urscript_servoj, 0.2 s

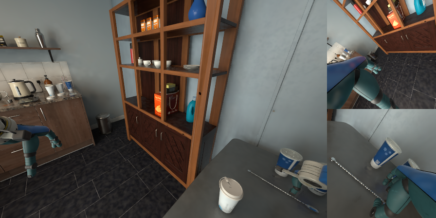R joints -6 103 -34 93 54 -40 93, 398 -694 78, 0 -1 -100, 44 -90 1, 26, tips 16 18 107, 17 75 108, 6 43 74. L joints 41 75 -6 124 73 -98 46, 499 288 368, 0 0 -100, -100 0 0, 96, tips 15 12 123, 21 -106 124, 4 -106 125. Torso joints 593. Base. Camera 143 -19 659, 90 -17 -40, -19 -98 0
servoj([-0.0963, 1.8055, -0.5961, 1.6196, 0.9347, -0.7026, 1.6313]) # right
rq_move(187) # right
set_thumb([0.016, 0.018, 0.107]) # right
set_index([0.017, 0.075, 0.108]) # right
set_middle([0.006, 0.043, 0.074]) # right
servoj([0.7169, 1.3064, -0.1080, 2.1728, 1.2697, -1.7082, 0.8026]) # left
rq_move(0) # left
set_thumb([0.015, 0.012, 0.123]) # left
set_index([0.021, -0.106, 0.124]) # left
set_middle([0.004, -0.106, 0.125]) # left
set_torso([0.593])
set_base([0.000, 0.000, 0.0000])

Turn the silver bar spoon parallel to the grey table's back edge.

servoj([-0.1563, 1.9330, -0.6041, 1.7445, 0.9323, -0.6699, 1.7648]) # right
servoj([0.7192, 1.3053, -0.1098, 2.1721, 1.2692, -1.7088, 0.8030]) # left
set_base([0.000, 0.000, 0.0004])
